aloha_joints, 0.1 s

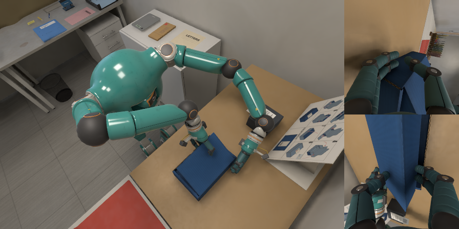R joints 150 40 -109 99 -76 62 85, 528 21 934, 32 1 -95, -95 1 -32, 53, tips 0 -35 146, 12 35 147, -12 36 146. L joints 98 54 -74 62 -34 54 -79, 663 67 850, 9 -85 -52, 6 -52 85, 11, tips 0 14 145, 12 -13 146, -12 -14 147. Torso joints 372. Base. Camera 727 -208 1678, -48 28 -83, 67 73 -14
[1.711, 0.945, -1.285, 1.088, -0.590, 0.940, -1.379, 0.09, 0.000, 0.014, 0.145, 0.012, -0.013, 0.146, -0.012, -0.014, 0.147, 2.625, 0.690, -1.907, 1.724, -1.332, 1.088, 1.483, 0.42, 0.000, -0.035, 0.146, 0.012, 0.035, 0.147, -0.012, 0.036, 0.146, 0.372, 0.000, 0.000, 0.000]

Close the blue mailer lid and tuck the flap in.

[1.711, 0.945, -1.285, 1.089, -0.590, 0.938, -1.377, 0.08, 0.000, 0.014, 0.146, 0.012, -0.014, 0.146, -0.012, -0.013, 0.147, 2.623, 0.688, -1.909, 1.720, -1.336, 1.085, 1.482, 0.40, 0.000, -0.035, 0.146, 0.012, 0.032, 0.147, -0.012, 0.034, 0.147, 0.372, 0.000, 0.000, 0.000]
